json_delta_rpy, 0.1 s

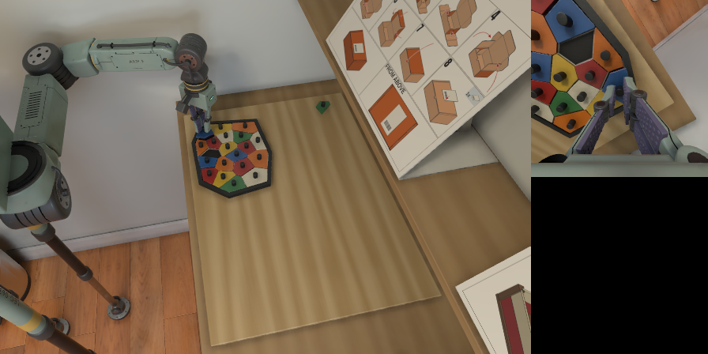R 619 241 54, 0 1 -100, -69 72 1, 11. Base. Camera 542 -578 859, 19 58 -80, 95 -31 0

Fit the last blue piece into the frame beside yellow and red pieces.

{"arm": {"position": {"x": 0.9, "y": 0.0, "z": -1.4}, "grip": 0.07}}
